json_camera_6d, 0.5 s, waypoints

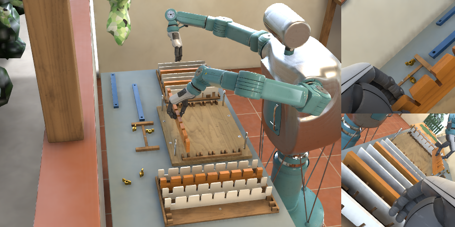R 35 -300 2283, -2 82 57, 17 56 -81, 19, tips 15 30 124, 23 63 125, 6 64 126. L 30 6 1817, -2 81 59, 98 -9 16, 9, tips 16 -35 124, 24 -59 125, 6 -59 125. Base. Camera 1933, 2 -83 -56
{"right": {"position": [0.035, -0.300, 2.283], "rotation": [0.985, -0.080, 0.152, 0.171, 0.561, -0.810], "gripper": 0.019, "thumb": [0.015, 0.030, 0.124], "index": [0.023, 0.063, 0.125], "middle": [0.006, 0.064, 0.126]}, "left": {"position": [0.030, 0.006, 1.817], "rotation": [-0.177, -0.586, 0.791, 0.984, -0.087, 0.155], "gripper": 0.009, "thumb": [0.016, -0.035, 0.124], "index": [0.024, -0.059, 0.125], "middle": [0.006, -0.059, 0.125]}, "base": [0.000, 0.000, 0.000]}

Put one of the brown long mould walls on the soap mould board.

{"right": {"position": [0.035, -0.301, 2.283], "rotation": [0.985, -0.079, 0.152, 0.170, 0.561, -0.810], "gripper": 0.019, "thumb": [0.015, 0.030, 0.124], "index": [0.023, 0.064, 0.125], "middle": [0.006, 0.064, 0.125]}, "left": {"position": [0.030, 0.010, 1.821], "rotation": [-0.174, -0.587, 0.791, 0.985, -0.084, 0.153], "gripper": 0.000, "thumb": [0.017, -0.053, 0.117], "index": [0.022, -0.050, 0.122], "middle": [0.005, -0.050, 0.120]}, "base": [0.000, 0.000, 0.000]}
